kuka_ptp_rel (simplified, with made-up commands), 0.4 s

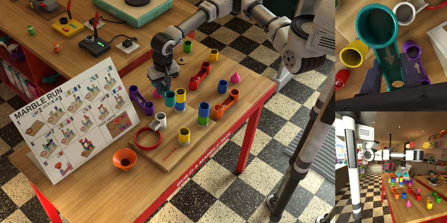R joints 41 93 -97 112 -91 82 -73, 688 112 151, 0 0 -100, 59 80 0, 30. Torso joints 672. Base. Camera 207 993 1145, 31 -59 -74, -89 -46 0

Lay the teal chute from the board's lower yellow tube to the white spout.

PTP_REL {A1 -6.91, A2 -0.37, A3 -1.15, A4 6.77, A5 -1.71, A6 -0.44, A7 -2.90}
GRIP(0.4)
